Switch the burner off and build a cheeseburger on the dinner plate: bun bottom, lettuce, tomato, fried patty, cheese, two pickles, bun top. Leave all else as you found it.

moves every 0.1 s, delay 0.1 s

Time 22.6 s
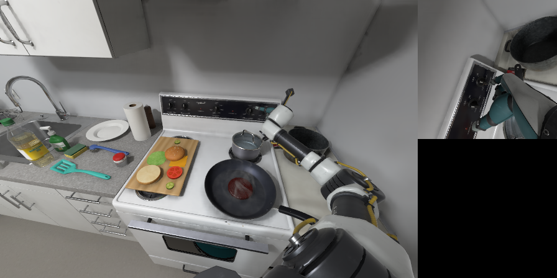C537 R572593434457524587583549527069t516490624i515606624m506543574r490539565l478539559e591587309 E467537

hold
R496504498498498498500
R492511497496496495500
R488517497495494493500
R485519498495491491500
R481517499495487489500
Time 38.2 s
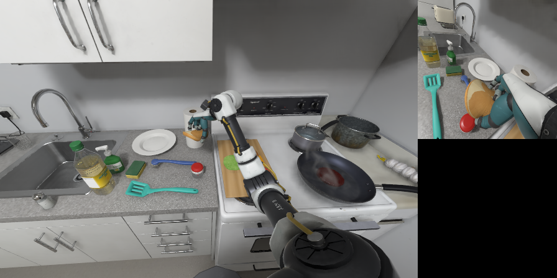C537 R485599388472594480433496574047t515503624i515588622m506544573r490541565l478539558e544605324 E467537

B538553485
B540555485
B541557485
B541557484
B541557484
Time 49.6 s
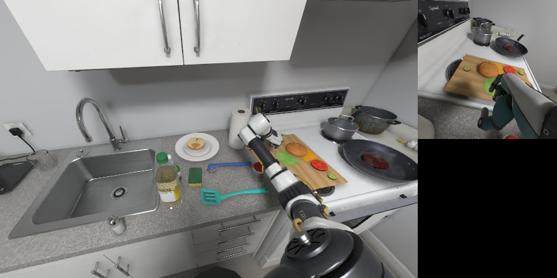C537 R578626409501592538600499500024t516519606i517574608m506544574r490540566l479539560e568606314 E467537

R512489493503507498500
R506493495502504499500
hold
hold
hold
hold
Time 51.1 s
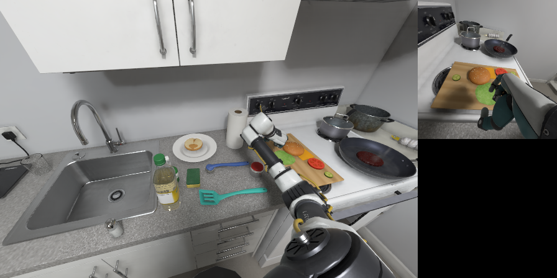C537 R582622407506591542600497491024t516519606i517574608m506544574r490540566l479539560e569605315 E467537

B526506461
B517504475
hold
hold
hold
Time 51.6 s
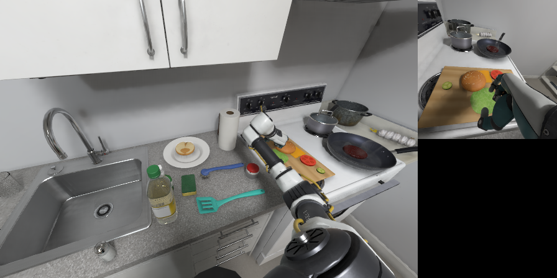C537 R584623406506591541600497491024t516519606i517574608m506544574r490540566l479539560e573605312 E467537

hold
hold
hold
hold
hold
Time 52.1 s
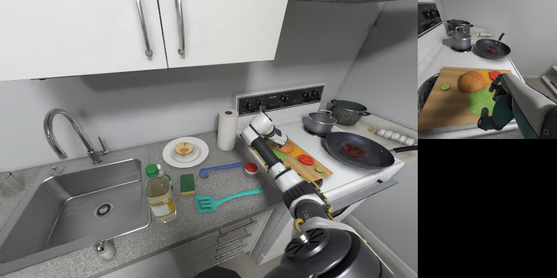C537 R583623407506591542600497491024t516519606i517574608m506544574r490540566l479539560e571605313 E467537

hold
hold
hold
R499500499
R499507499e501507500
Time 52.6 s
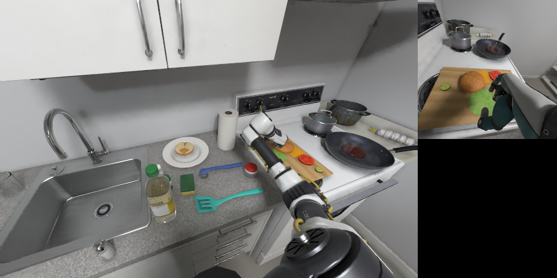C537 R582623407506591542600497491024t516519606i517574608m506544574r490540566l479539560e570605314 E467537

R499516499e501516500
R499524498e501523500
R500524499e502524500
R500522499e503522501
R499520499e503521501
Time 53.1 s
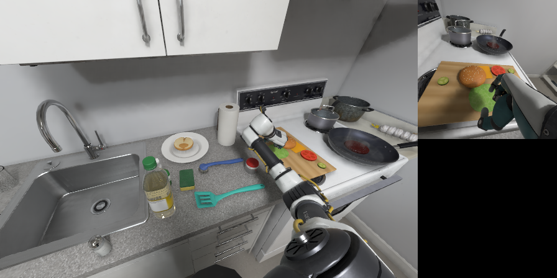C538 R583625406506591542600497491024t516519606i517574608m506544574r490540566l479539560e571604312 E467537

R499513499e504518502
Re504511503
hold
hold
R500498498
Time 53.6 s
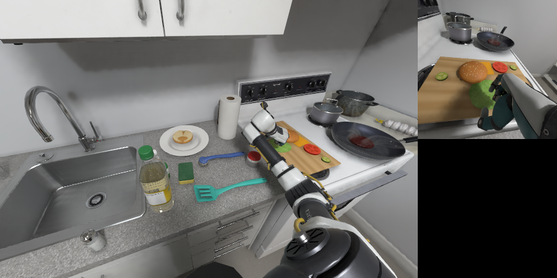C538 R584621404506591542600497491024t516519606i517574608m506544574r490540566l479539560e574604311 E467537

hold
hold
R500501501498501500500t500501500i500498499
R500503503496503500500t500505499i501494498m500500498r500500498l500500499
R500505504494504501500t500502500i500497499m500500499r499500500l501500500
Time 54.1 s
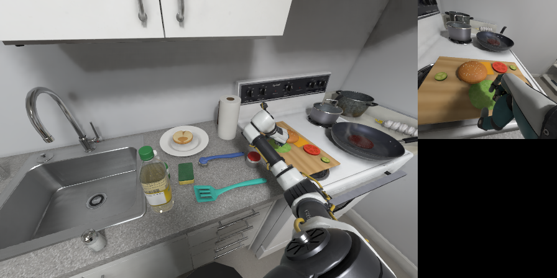C538 R585622405507591540600497491023t516520606i517573607m506544574r490540566l479539560e573604312 E467537

R500506504493504501500t501506499i501494499m500500498r500500498l500500498
R499505503493503500500t500499501i500500501m500500501r500500501l500500501
R499505501494503500500i499502501
R499506500495503500500i499504501
R500508500497502500500t500499500
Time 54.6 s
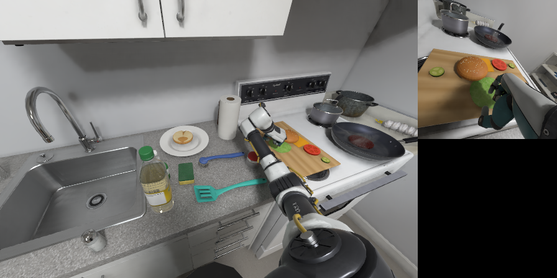C538 R585626406508596529599497485020t516522606i517570607m506544574r490540566l478539560e563604318 E467537

R500509500
R500510500
R500509500500500500500
R500508500
R500505499
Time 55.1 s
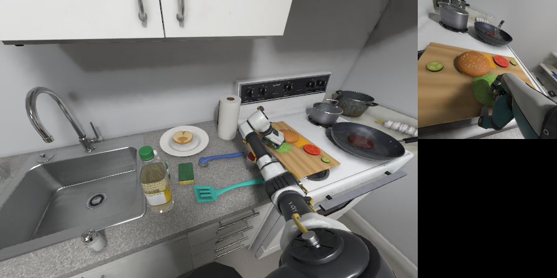C538 R585632407508596526599496484021t517522606i517572607m506544574r490540566l478539560e559604319 E467537

R500504499
hold
hold
hold
Rt501505501i501494500
Rt500507501i500498500
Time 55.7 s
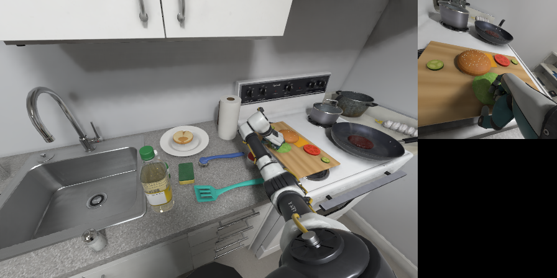C538 R585633408508596527599497484020t517522605i517572607m506544574r490540566l478539560e559604319 E467537

Rt501506499i501495498m500500498r500500498l500500498
Rt501511497i502490496m500500497r500500497l501500497
Rt501513496i503486494m500500497r500500497
Rt501512497i502489496m500500497r500500497l501501497
Rt501509498i501492498m500500497r500500497
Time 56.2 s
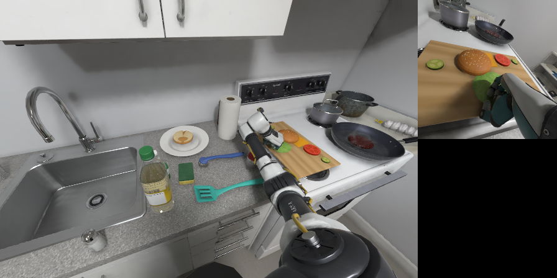C538 R585633408508596527599497484000t518536603i520558603m506544571r490540563l479539557e559604319 E467537

Rt500507498i500495500m500500497r500500497l500500498
Rt500506498i500495500m500500497r500500497l500500498
Rt500507498i501494499m500500497l500500498
Rt500505499i501496500m500500497r500501497l500501498
Rt500507498i501493499m500500497l500501498
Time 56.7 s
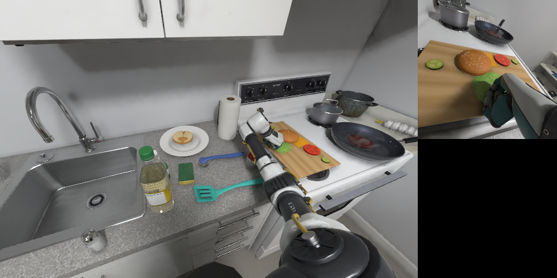C538 R585633407508596527599496484000t519542603i520553604m506544566r490540559l479540553e559604319 E467537

Rt500509496i501491497m500501498l500501498
Rt499501503i499499503m500500510r500499508l500498507
Rt499502502i500498502r500499509
hold
Rt499503501i500496500
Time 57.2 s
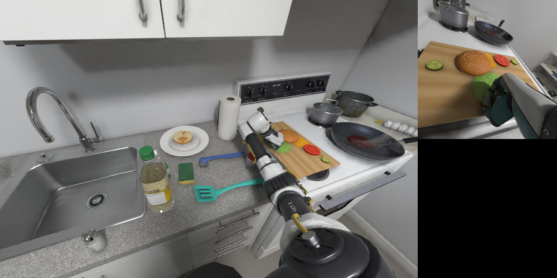C538 R585633408508596527599496484000t519542606i519553608m506543573r490540565l478539559e559604319 E467537

R500499499t499504500
Ri500495499
Rt499505499
Rt500506496i501494496m500500499r500500499l501501499
Rt502512492i503488492m500500497r500500497l501501498
R500499498t503516488i504484488l501500497
R500497498m500500497r500500497l501500497
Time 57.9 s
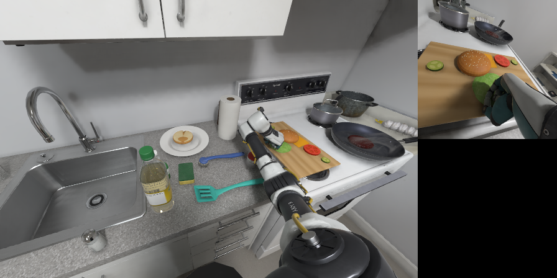C538 R585632408508596527599496484000t518542607i519552608m506544573r490540565l479539558e559604319 E467537

R500495499i503485490m500500497r500500497
R499491499m500500497r500500497l500500498
R499488498m500500497r500500497l500500498
R499486498t502516489m500500497r500500497l500500498
R500486498m500500497r500500497l500501498
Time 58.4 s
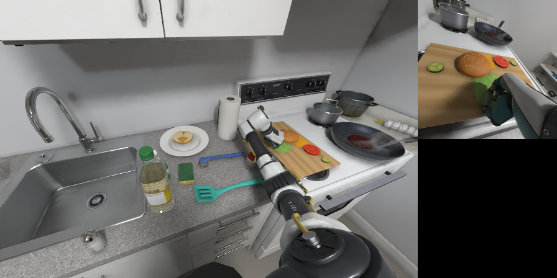C538 R585630407508596526599496484000t518542607i519552608m507544568r491540560l479539555e559603319 E467537

R500487499t502513491i503488492m500500497r499501498l500501498
R500489499t501509494i502492495m500500497r499501497l500501498
Rt500504496i501496497m500500497l500501498
R500496498t500501498i501499499m500501497r500501498
Rm500501500r500502501l500501501
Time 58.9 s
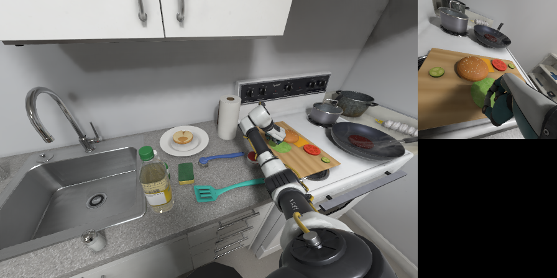C538 R585626407508596526599496484000t518542607i519552608m507544564r490541556l478541551e560602320 E467537

Rm500500503r500501502l500500502
Ri500499499m500499504r500500503
Rt500498499i500502499m500499504l501499502
Rt499489501i498511500m500499505r500499504l501498503
Rt499482501i498518501m500500506l501497504
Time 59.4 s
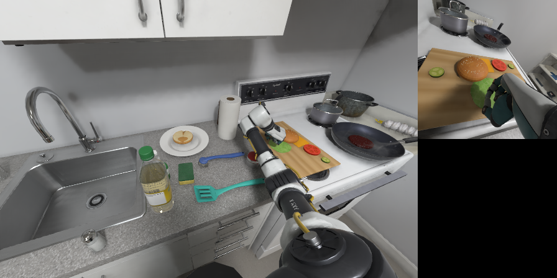C538 R585625407508596526599496484000t517541606i520553608m507544566r490541559l478541553e560602320 E467537

Rt499482501i497518500m500500506
Rr500500502l500499502
Rt500495499r500500502l500500502
Ri500501500r500500502
Ri500499501r500500502
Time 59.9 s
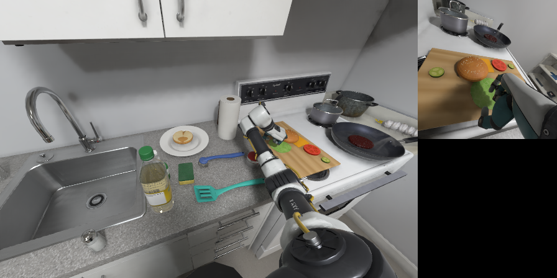C538 R585625407508596526599496484023t516521606i516574607m507543574r490541563l479538558e560602320 E467537

R499499498499500500500t500501500i500499500r500500502l500501501
R499501498497500499500
R499503499496500499500i500499500
R499505499495501499500i500499500
R500505499494501498500
R500504498494501498500
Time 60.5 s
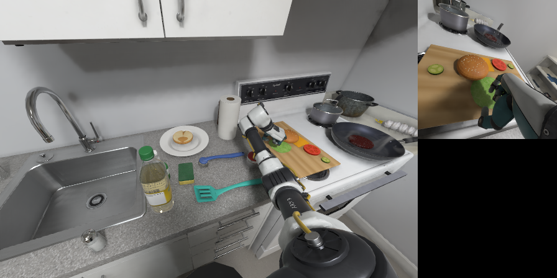C538 R585627407509597521598494484021t516522606i517572608m507543574r490541566l478539559e557601322 E467537

R499504498496500499500
R499506498497500499500
R500507498
R500507498
R500505498
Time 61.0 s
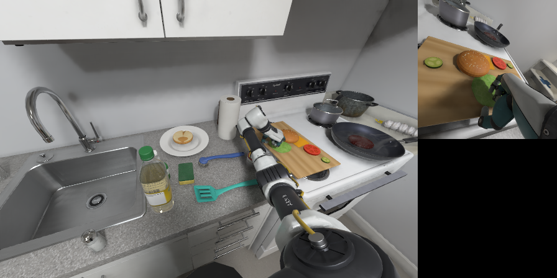C538 R585631407511598514598491483021t516522606i517572608m507543574r490541566l478539559e552600324 E467537

R499504498
hold
R500503498t500500501
Rt500499502
hold
hold
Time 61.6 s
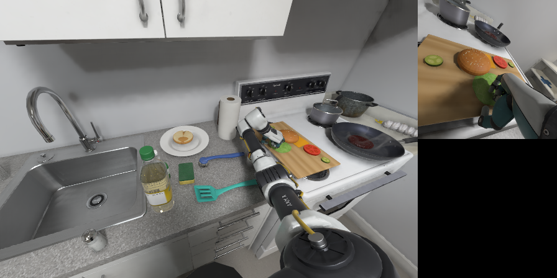C538 R585633407511598514598491483020t517522605i517572608m507543574r490541566l478539559e552600324 E467537

Rt501507501i501492500
Rt500505501i500498499
Rt500507499i501493497m500500498r500500498l501500499
Rt501511497i502490495m500500497r500500497l501500497
Rt501514496i502487495m500500497
Rt501512497i501490497m500500497r500500497l501500497
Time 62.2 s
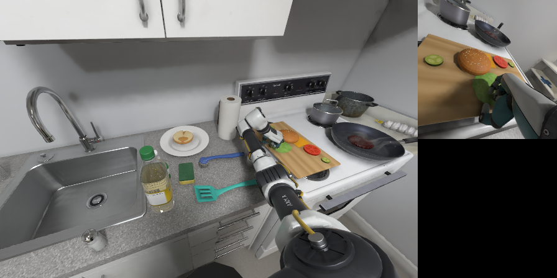C538 R585633407511598514598491484012t517528605i518566606m507543573r490541565l479539559e552600324 E467537

Rt501509497i501493498m500500497r500500497l501500498
Rt501507498i501495500m500500497l500500498
Rt501505499i501495500m500500497r500500497l500500498
Rt499491504i499507505m500500503r500500502l500500502
Rt498489505m499500506
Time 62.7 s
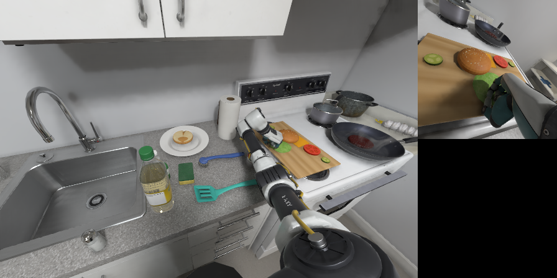C538 R585634407511598514598491483000t519541602i520553603m507543568r490540560l479539555e552600324 E467537

Rt498488506m499500506r500500503
Rt499489506i499503502m500500504r500500502l500500502
Rt499490505i499501501r500500502
Rt498490504r500500502l500500502
Rr500500502l500500502
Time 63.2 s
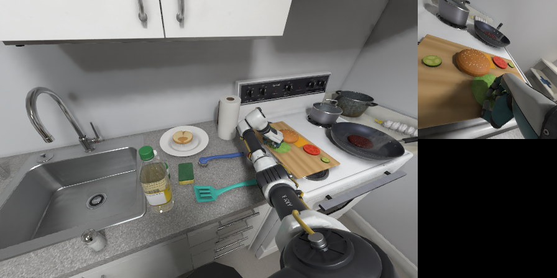C538 R586633407512598514598491483002t518534605i518561608m506543574r490540564l479539558e552600324 E467537

R498501499501499501500t499492505
R498498498503497501500
R499495497506494501500t499493504
R501492497508492502500t499494502
R502488496510491502500t499497500
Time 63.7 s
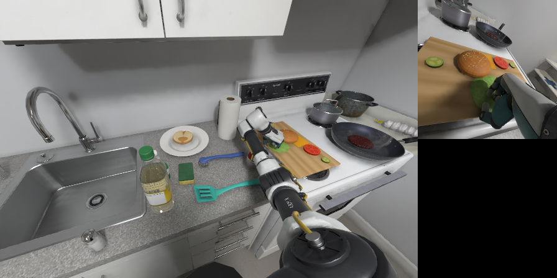C538 R585632407510598519599493487007t517529609i518561608m507543574r490540566l479539559e556602321 E467537

R504484496511490503500t500502498
R505485496511490503500t501506498
R506485496510490503500t501506498
R507484495508492502500
R511480495506494502500
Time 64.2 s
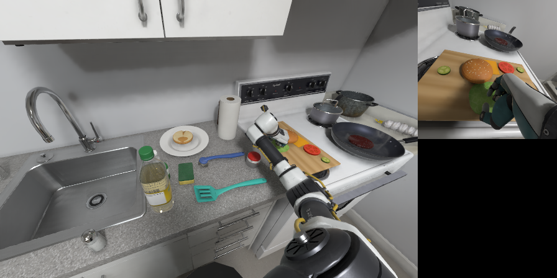C538 R587626407501593537600498503006t517531607i518561608m507543574r490540566l479539560e577602310 E467537

R514482495
R515486495t500501500
R510491496
hold
R500498499
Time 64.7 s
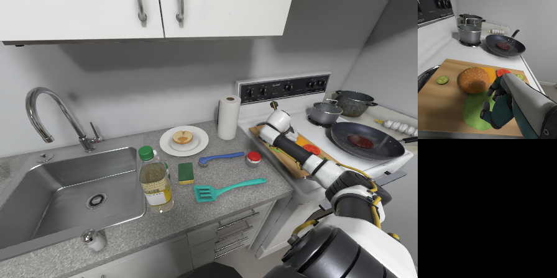C538 R593619405497591542600499508003t517533607i518561608m507543574r490540566l479539560e595585306 E467537

hold
hold
hold
Rt501495506i499506508
Rt500481515i497521516
Rt500466517i496536515
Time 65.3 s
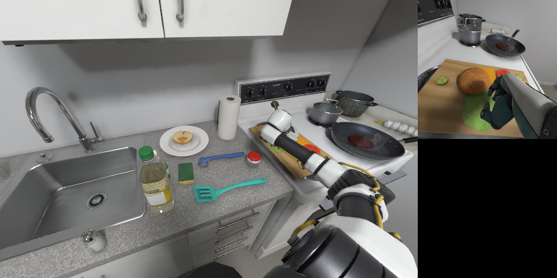C538 R594619405497591542600500508005t518533608i518562610m507543574r490540566l479539560e595585305 E467537

Rt499465511i499533507
Rt499475502i500523499
Rt498486498i501510498
hold
hold
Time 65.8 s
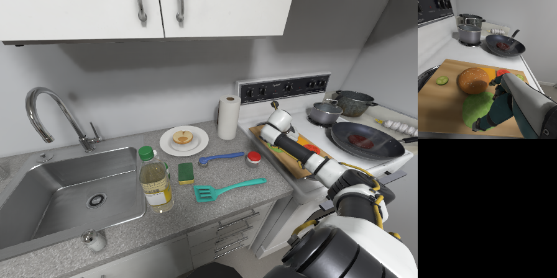C538 R594619405497591542600500508068t517491624i515605624m507543574r490540566l479539560e595585305 E467537

hold
Rt500516501i500488502
hold
Rt500514501i500487501
Rt500511500i500489500
Rt500506500i500489500
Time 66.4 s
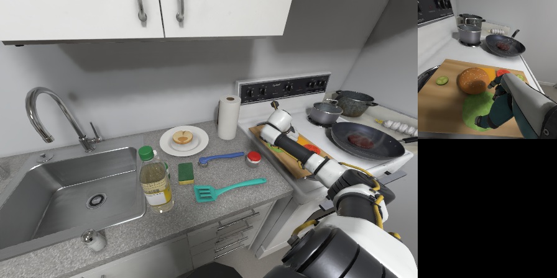C538 R594619405497591542600500508050t516503624i515593626m507543574r490540566l479539560e595585305 E467537

Rt500505500i500496500
Rt500499500
Rt500507500i501494500m500500499l500500499
Rt499502500i500497500m500501500l501500500
Rt500510499i501490499m500500499r500500499l500500499
Rt500498500i500501500m500500501r500500501l500500501
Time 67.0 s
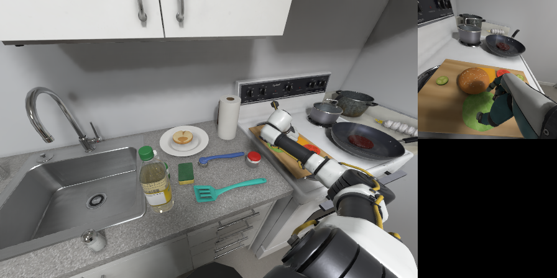C538 R594619405497591542600500508034t515513625i516581626m507543574r490540566l479539559e595585305 E467537

hold
R499500499t499500500i500498500r500500501
R498504500498501499500t500509499i500489499m500500498r500500499l500500499
R496509500497502499500t500504500i500496500m500500499r499500500l500500499
R495513500496503500500t501514498i501488498m500500498r500500498l500500498
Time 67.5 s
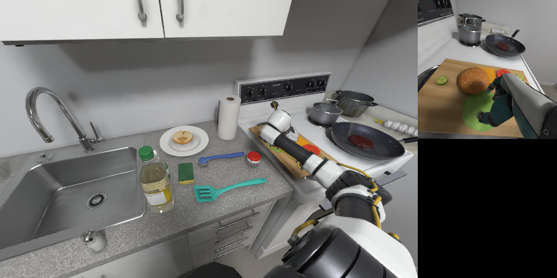C538 R593620405498591541600499507028t515516624i516576625m507543574r490540566l479539560e593588306 E467537

R496512500t500497500i500505500m500500501r500500501l500500501
R497511500499501500500i499505500
R498510499i499508501r500500501
R499508498
R499506498
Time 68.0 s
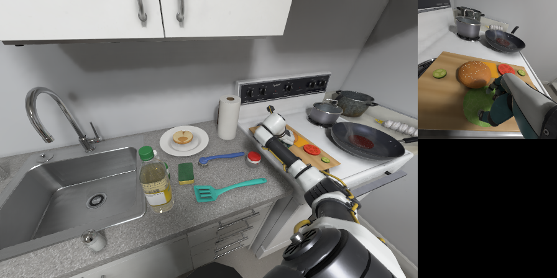C538 R592627405499593537600500505028t515517624i515577625m507543574r490540566l478539560e585597308 E467537

R500503499
R500504499
hold
Rt499500501
hold
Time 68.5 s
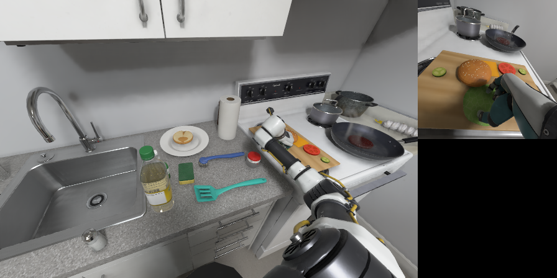C538 R592628406498592538600500505029t516516624i515577625m507543574r490540566l478539560e585598308 E467537

hold
Rt499512500i499489500
Ri500488500
Rt499513500i500488500
Rt499511499i500493499
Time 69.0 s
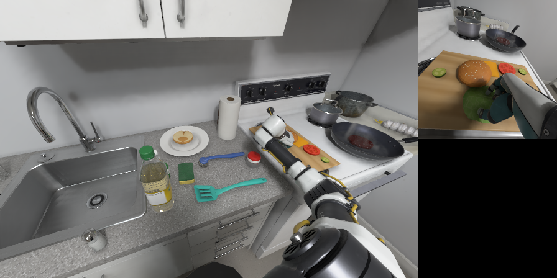C538 R592628406498592538600500505019t516522625i515570626m507543574r490540566l478539560e585598308 E467537

Rt499506499i501493499
Rt499507499
Ri500496500
hold
Rt499509498i500495499l501500499
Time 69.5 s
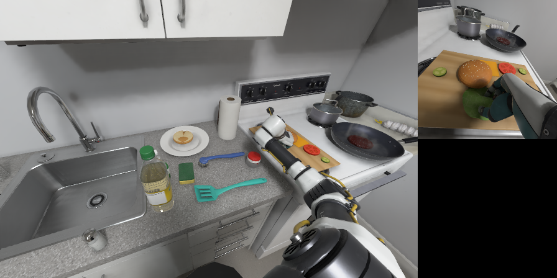C538 R592628406498592538600500505012t517526625i515563625m507543574r490540566l478539560e585598308 E467537

Rt500520494i503484494m500500497r500500497l501500497
Rt501529490i505476490
Rt500520493i503483493m500500497r500500497l501500497
Rt499513495i499489495m500500497r500500497l501500497
Ri495491496m500500497r500500497
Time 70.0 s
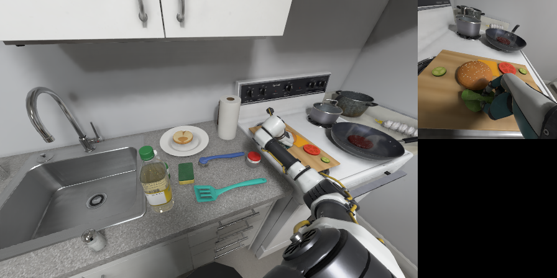C538 R592629406498593538600500505000t517538622i522553623m507543571r490540563l479539557e585598307 E467537

Rt500511496i499490496m500500497r500500497l500500498
Rt500508498i499492498m500500497r500500497l500500498
Rt500505499i499495499m500500497l500500498
Rt500502500i500498500m500500497r500501497l500501498
Rt499501500i500499500
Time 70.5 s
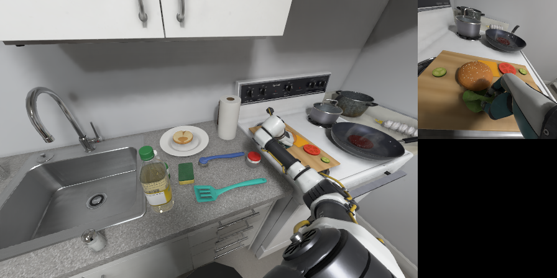C538 R592629406499592538600499505000t516538622i517553623m507544566r491540559l479539553e585598307 E467537

Rt499500501i500501501m500501499r499502499l500501500
Rt498499501i499502501m500501501r499501501l500501501
R499500498t498498501m500500503r499501503l500500502
R499498498m500500504r500500503l500500503
R498495497m500499504r500499503
R496492495i500501501m500500503r500499503l501499503
R494488494t499499500i500501500m499500503
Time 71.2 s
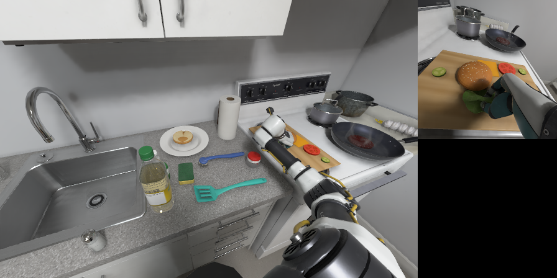C538 R592628405499593537600500505000t516537624i516556625m507544569r490541561l478540555e585598307 E467537

R494487493r500500502
R494487493m500500502r500500502l500500501
R495487495l500500501
R495489495
R496491496m500500501
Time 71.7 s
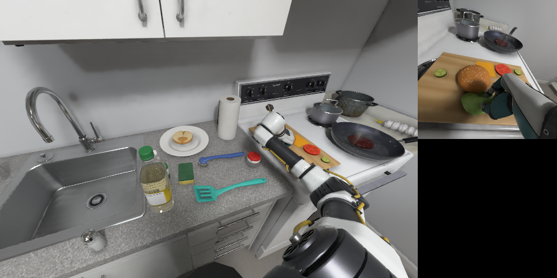C538 R589623403499593538600499505000t515535624i516557625m506544572r490541564l479539557e588595307 E467537

R498494497r500500501
Rl500500501
R499498499
hold
Rt500501500i500499500
Rt501505499i501495499m500500499r500500499l501500499
